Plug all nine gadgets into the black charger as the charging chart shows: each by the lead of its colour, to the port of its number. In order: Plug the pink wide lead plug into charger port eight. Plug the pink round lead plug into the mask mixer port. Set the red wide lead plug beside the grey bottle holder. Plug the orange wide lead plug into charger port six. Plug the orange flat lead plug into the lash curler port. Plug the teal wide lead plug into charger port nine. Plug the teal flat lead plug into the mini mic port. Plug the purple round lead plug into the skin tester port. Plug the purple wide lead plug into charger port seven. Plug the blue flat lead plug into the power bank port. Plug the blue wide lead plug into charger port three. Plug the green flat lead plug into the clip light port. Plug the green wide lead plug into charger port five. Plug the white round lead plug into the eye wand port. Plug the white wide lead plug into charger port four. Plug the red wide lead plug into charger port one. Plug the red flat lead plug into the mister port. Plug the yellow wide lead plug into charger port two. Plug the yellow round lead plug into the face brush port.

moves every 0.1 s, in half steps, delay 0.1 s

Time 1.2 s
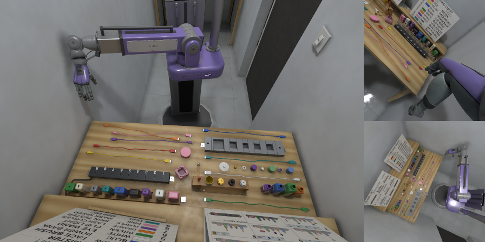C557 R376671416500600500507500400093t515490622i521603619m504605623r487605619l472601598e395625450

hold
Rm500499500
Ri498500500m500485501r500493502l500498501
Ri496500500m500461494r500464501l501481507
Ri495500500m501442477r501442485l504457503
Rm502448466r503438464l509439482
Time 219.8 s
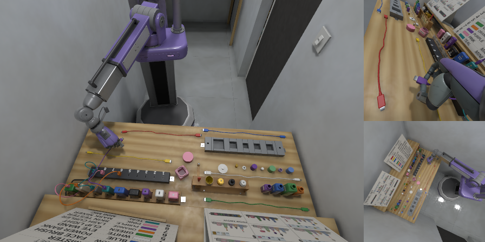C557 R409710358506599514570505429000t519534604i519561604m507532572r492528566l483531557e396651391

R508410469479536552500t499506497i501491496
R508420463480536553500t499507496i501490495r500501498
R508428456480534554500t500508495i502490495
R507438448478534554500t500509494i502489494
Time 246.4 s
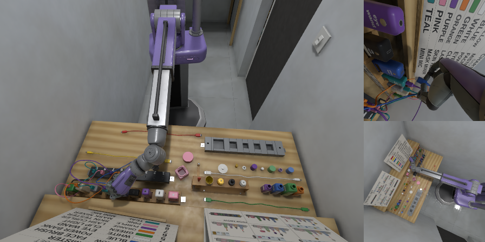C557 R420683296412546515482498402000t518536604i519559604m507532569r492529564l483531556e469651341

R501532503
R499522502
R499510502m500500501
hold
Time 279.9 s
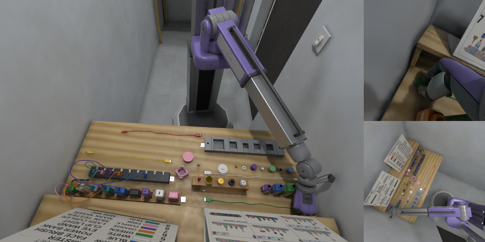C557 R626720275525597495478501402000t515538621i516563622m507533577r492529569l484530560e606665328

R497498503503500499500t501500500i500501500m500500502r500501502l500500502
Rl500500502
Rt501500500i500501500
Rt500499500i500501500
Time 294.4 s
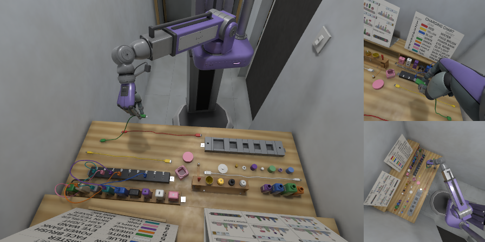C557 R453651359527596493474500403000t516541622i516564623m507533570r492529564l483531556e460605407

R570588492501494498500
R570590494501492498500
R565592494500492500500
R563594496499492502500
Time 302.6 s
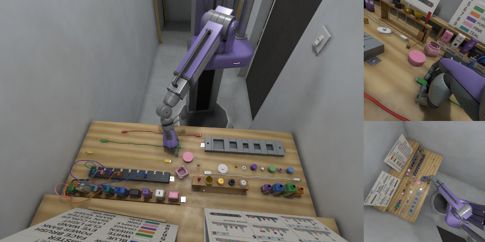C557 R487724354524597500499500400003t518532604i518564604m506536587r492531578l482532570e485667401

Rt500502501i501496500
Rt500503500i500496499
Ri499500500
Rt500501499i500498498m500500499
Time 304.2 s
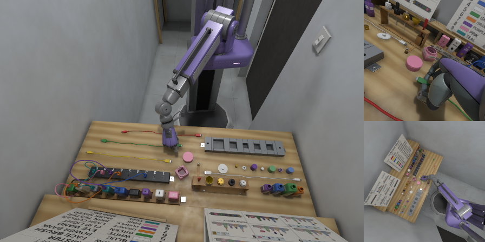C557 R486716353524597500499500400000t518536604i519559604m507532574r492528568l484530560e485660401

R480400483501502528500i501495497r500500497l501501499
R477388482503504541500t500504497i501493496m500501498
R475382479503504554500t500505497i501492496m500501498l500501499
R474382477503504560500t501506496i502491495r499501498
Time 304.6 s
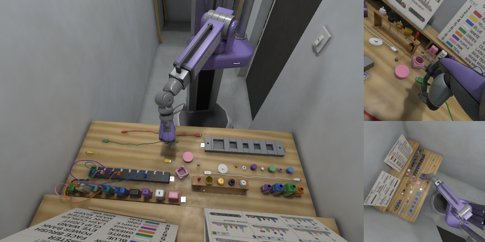C557 R481695350505600501497501400000t517536604i519559604m507532571r492528565l483530558e490641398

R474380477504504563500t501507495
R478382478504504563500t501508495i502490494r499501498l501500500
R485392482503504560500
R491404489504504558500
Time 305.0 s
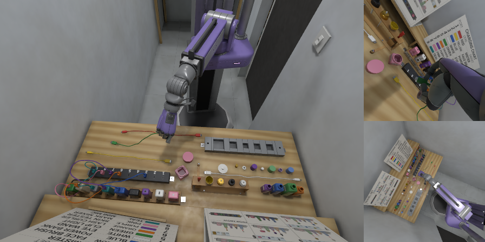C557 R474670345462592504494501400000t518536604i519559604m507533570r492529564l483531557e503622394

R493420496504504552500
R494432500503502543500
R492444504503502535500
R488452504503502530500
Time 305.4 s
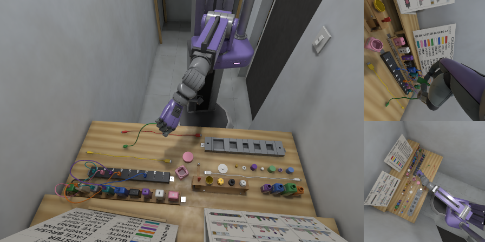C557 R472651344431572507491500400000t518536604i519559604m507533570r492529564l483531556e514615392

R491468503502502520500
hold
Rt501507496i502492496
Rt500503497i501495498
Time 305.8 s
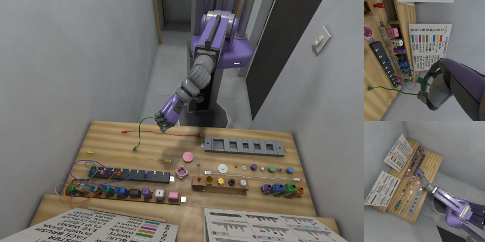C557 R470644344422562508490500401000t518536604i519559604m507533570r492529564l483531556e517613392

Ri501496498
Rr500500499
hold
Rt500502498
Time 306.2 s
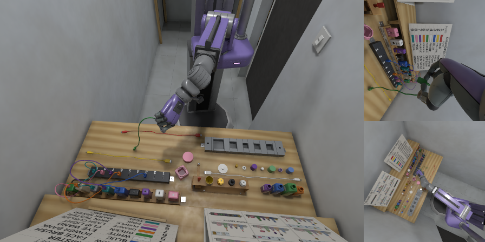C557 R470644344422562508490500401000t518536604i519560605m507533570r492529564l483531556e517613392

R493492502499500502500
R483478507500500506500
R467470510500500506500
R447470514
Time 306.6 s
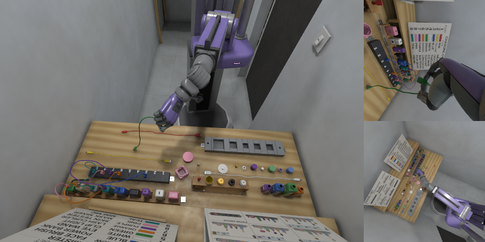C557 R468642345420560508490500401000t518536604i519560604m507533570r492529564l483531556e516612392

R431472517t500503498i501494497
R422478520t500504497i501493496
R417486521t500505496i501492495
R421498516t500506496i501491495
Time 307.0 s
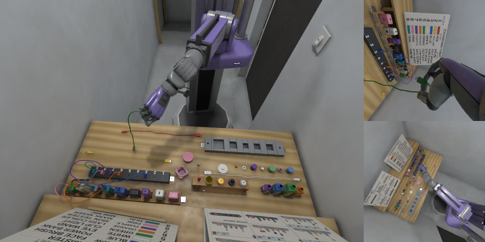C557 R454636348420559508490500401000t518536604i519560604m507533570r492529564l483531556e505608394

R424512506t501507495i502490495
R420528494t501508495
R417542483
R424552475i501490494
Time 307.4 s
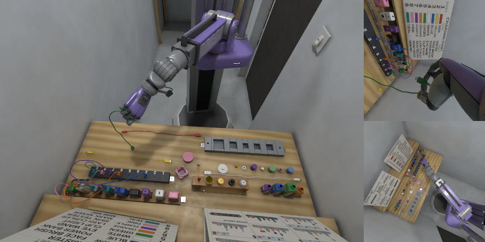C557 R437639349420559508490500401000t518536603i520559604m507533570r492529564l483531556e491610394

R441554470
R462548468
R482544466
R499544460499500502500
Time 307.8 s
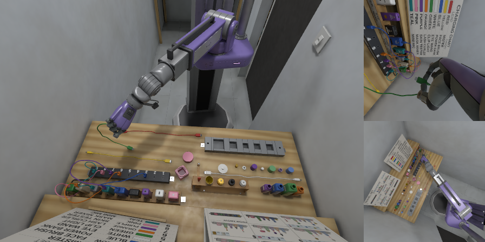C557 R423650343420559509489500401000t518536604i521559604m507533570r492529564l483531556e479618387

R511546449499502504500i500491495
R516548432500504506500t501504497i499494497
R520552416501506509500t501503498i499496498
R520552408501506509500t500503497i499495497
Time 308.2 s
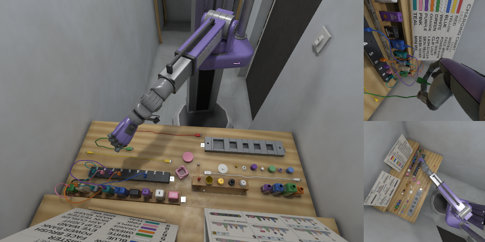C557 R424659333419557509488500401000t518536604i521559604m507533570r492529564l483531556e480628376

R523550406501506509500t500504496i500494496
R530544409501508509500t500505496i501492496
R532540416499506508500t501506495i502491495
R529540425499504508500t500506496i501492496
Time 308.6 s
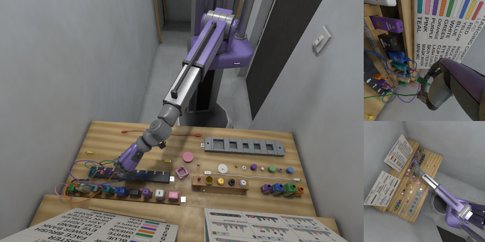C557 R429671311415551516482500402000t518536604i519560604m507533570r492529564l483531556e486639354

R523542438500504506500t500503498i501495498
R516548451
R509550465499500502500
R504548480
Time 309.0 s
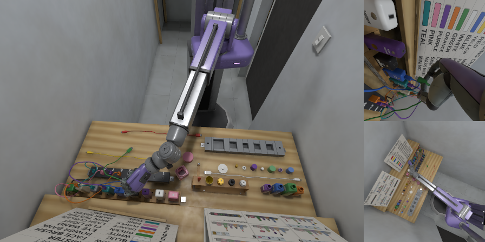C557 R435681297414547518479499402000t518536604i519560605m507533570r492529564l483531556e491650339

R503542492500500500500
R500538500
R499534502
R499524504
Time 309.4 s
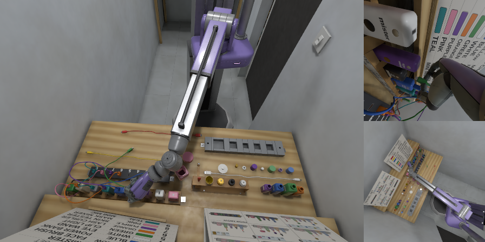C557 R435691294414547519479499402000t518536604i519560605m507533570r492529564l483531556e491659335

R501514504
R499506502
hold
hold
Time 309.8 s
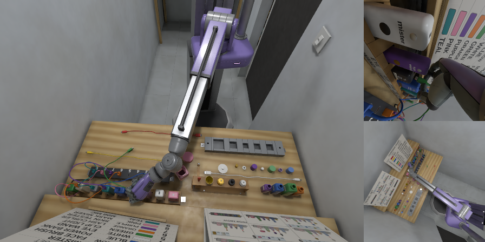C557 R435695294414547519479499402000t518536604i519560605m507533570r492529564l483531556e491662336

R501496503
hold
hold
R501496503
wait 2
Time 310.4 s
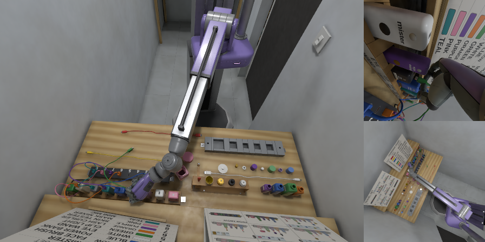C557 R435695294414547518479499402000t518536604i519560605m507533570r492529564l483531556e491662336

hold
R497504503501496498500
R495508503501494496500
R497508501501496496500
R499506502
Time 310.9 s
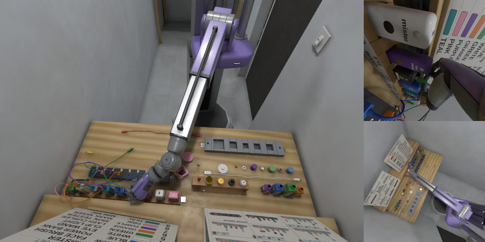C557 R435696294414548517481500402000t518536604i519560605m507533570r492529564l483531556e490662337

R499506502
R499506502
Ri500494497
Rt501504497i501493496
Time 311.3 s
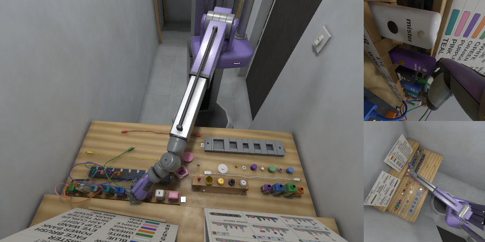C557 R435697294414548517481501402000t517536604i519560605m507533570r492529564l483531556e490663337

Rt501505496i501492495
Rt501506496i502491495
Rt501508495i502490494
R499498502
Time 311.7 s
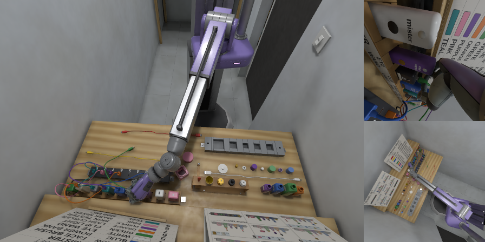C557 R435697294414549517481501402000t517536603i519559604m507533570r492529564l483531556e490663337

R499494502
R499488502
R501484503t501505497i502493497
R501488503t501502498i501495498
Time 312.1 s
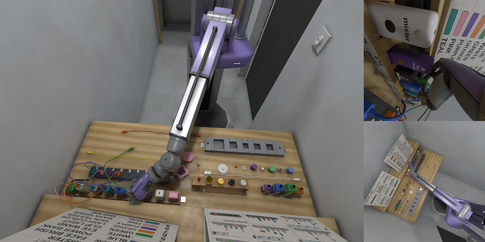C557 R434696294414549517481501402000t518536603i519559604m507533570r492529564l483531556e490663337

R499494502
hold
hold
hold
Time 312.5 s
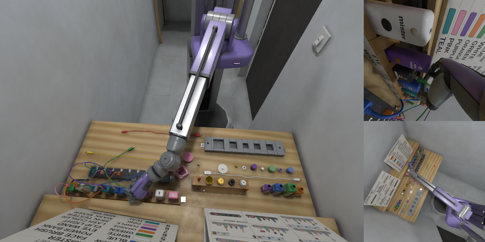C557 R434695294414549517481501402000t518536604i519560604m507533570r492529564l483531556e489661337

hold
hold
R502502501503496499500
R502506501504494495500
R500508500503496497500
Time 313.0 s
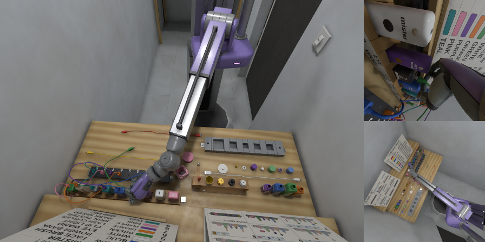C557 R435696294414549516483501402000t518536604i519560604m507533570r492529564l483531556e489662337

R499506502
R501506503
R501504503
R500504500t499504497i501494496
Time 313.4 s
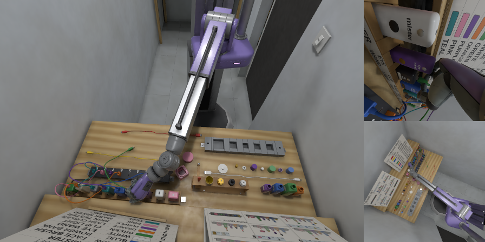C557 R435697294414550515484503401000t518536604i519560604m507533570r492529564l483531556e489662337

Rt500505497i502493496
Rt500506496i501491495
R501500503t501507496i502491495
Ri502490494
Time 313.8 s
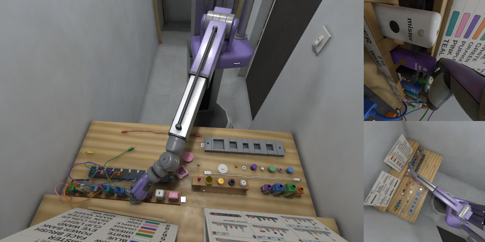C557 R435698294415550515484503401000t517536603i519560604m507533570r492529564l483531556e489663337

Rt502511493i503487492m500500501l501500501
R504502501497498495500t503517489i503481487l501500502
R508502503493496489500t504520486i505479485
R510502501491496489500t504522485i505479484l500500501
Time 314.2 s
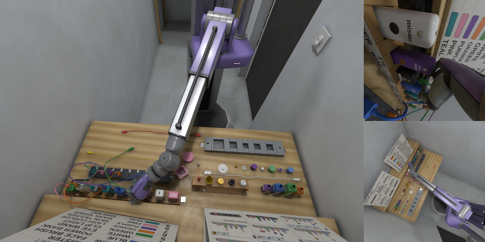C557 R435698294415551514485503401000t516536603i519559604m507532570r492529564l483531556e489662337

R510502501492496491500t505522484m500500499
R506504502496498494500
hold
R501506503501502498500
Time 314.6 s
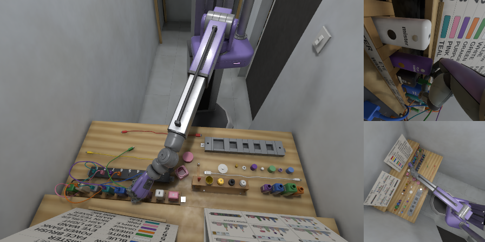C557 R436698294419557510487498401000t515537604i519558603m507532570r492529564l483531557e488661340

hold
hold
R502506501497502501500
R504506501
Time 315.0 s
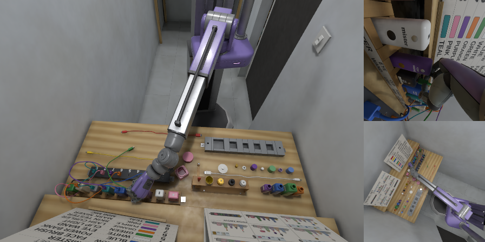C557 R437698294419558510486498401000t515537604i519558604m507532570r492529564l483531557e488661339

R506506502496502501500
R504506501496502501500
R504508501
R502510501500502500500
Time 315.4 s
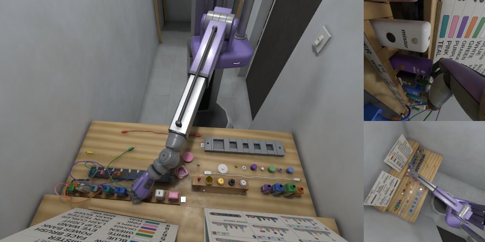C557 R437698294419557510485495401000t515537604i519558604m507532570r492529564l483531557e489662340

R502510501
R500510500t506522483i505479485l501500500
hold
hold
